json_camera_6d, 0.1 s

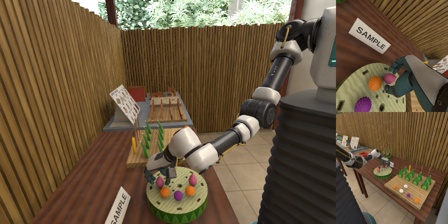R -32 257 612, 10 86 51, -95 -7 30, 40, tips 15 19 124, 24 74 125, 6 74 125, -10 40 64, -21 39 58. Base. Camera 493, -4 -94 -33
{"arm": {"position": [-0.032, 0.257, 0.612], "rotation": [-0.292, 0.511, -0.808, -0.951, -0.068, 0.301], "gripper": 0.040, "thumb": [0.015, 0.019, 0.124], "index": [0.024, 0.074, 0.125], "middle": [0.006, 0.074, 0.125], "ring": [-0.010, 0.040, 0.064], "little": [-0.021, 0.039, 0.058]}, "base": [0.000, 0.000, 0.000]}

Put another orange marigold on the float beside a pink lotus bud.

{"arm": {"position": [-0.032, 0.252, 0.610], "rotation": [-0.292, 0.511, -0.809, -0.951, -0.068, 0.301], "gripper": 0.040, "thumb": [0.015, 0.019, 0.124], "index": [0.024, 0.074, 0.125], "middle": [0.006, 0.074, 0.125], "ring": [-0.010, 0.040, 0.065], "little": [-0.021, 0.039, 0.059]}, "base": [0.000, 0.000, 0.000]}
